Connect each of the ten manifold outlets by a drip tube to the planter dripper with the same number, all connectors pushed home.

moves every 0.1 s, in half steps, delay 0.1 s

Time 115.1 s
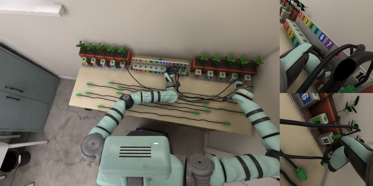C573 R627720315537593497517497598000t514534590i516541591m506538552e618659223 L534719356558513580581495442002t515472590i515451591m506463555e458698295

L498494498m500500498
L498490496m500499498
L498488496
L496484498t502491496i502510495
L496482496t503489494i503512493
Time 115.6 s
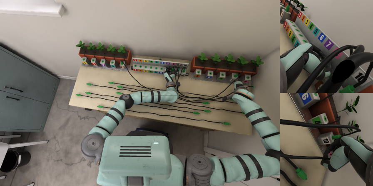C573 R627720316537593496517497598000t514534590i516541591m506538552e618659223 L534718356558514580581495442002t513472590i515451591m506462553e458698295

R496494496 L499480494t504487493i503513492
L498478496t504485492i503515490
L496478496t505484491i504516489
L494486497t504485492i503515490
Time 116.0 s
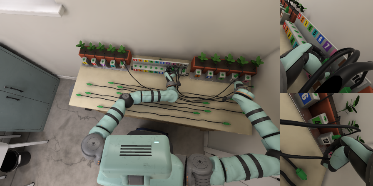C573 R627720315537593497517497598000t514534590i516541591m506538552e618659223 L534715356559513580581495441002t513471589i516451591m506462553e457696296

L496488502t503489495i502511494
L498486502t502493497i501507496m500500499
L498486500
L496490498t502493497
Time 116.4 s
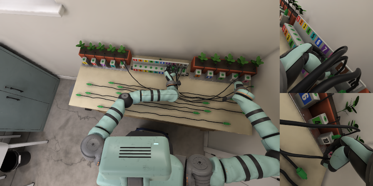C573 R627720315537593496517497598000t514534590i516541591m506538552e618660223 L534713356559513580581495442002t514472590i515451591m506462552e457696296

hold
hold
hold
hold
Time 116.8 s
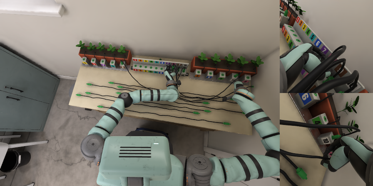C573 R627720315537593497517497598000t514534590i516541591m506538552e618659223 L534712356558513580581495442003t515472590i515451591m506462552e457695297

hold
hold
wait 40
R500486496 L491486493500498500500e499488506
R502476496 L483476486500496500500
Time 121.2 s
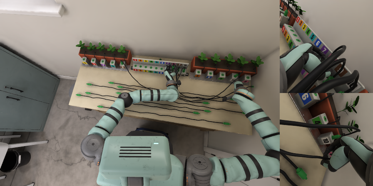C573 R627720315537593496517497598000t514534590i516541591m506538552e618659223 L534712356558513580581495442003t515472590i515451591m506462552e457695297

R504468496 L474472481500492500500t501494498i501506497m500500501
R507466495 L464470480500490500500
R509466495 L456470480500488500500t501493497i501507496
R508468497 L448474479500486500500t502491496i502508495
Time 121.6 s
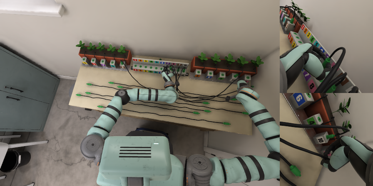C573 R629713315537593497517497598000t514534590i516541591m506538552e618656221 L526706352552514584585495448003t515472590i515451591m506462552e452690301

R504476496 L441478482500486500500t502490496i502509495e472472519
R500484496 L437480486500486500500t502489495i502510494e470468521
R496490496 L437486490500486500500t502488494i502511493e470470517
L438490494500486500500t502487494i502512493e473470513
